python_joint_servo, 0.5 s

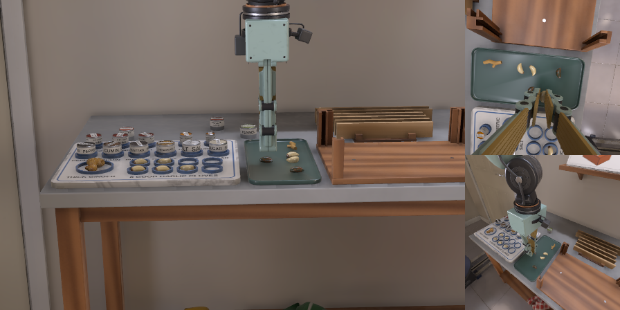R joints 65 56 81 0 42 28, 422 -833 64, 0 -1 -100, -100 4 0, 12. Torso joints 165. Camera -1025 -741 472, 96 -1 -29, -2 -100 -1
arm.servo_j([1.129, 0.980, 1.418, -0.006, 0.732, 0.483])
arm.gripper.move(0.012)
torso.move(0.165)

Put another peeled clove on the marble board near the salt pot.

arm.servo_j([1.061, 0.877, 1.696, -0.012, 0.564, 0.411])
arm.gripper.move(0.011)
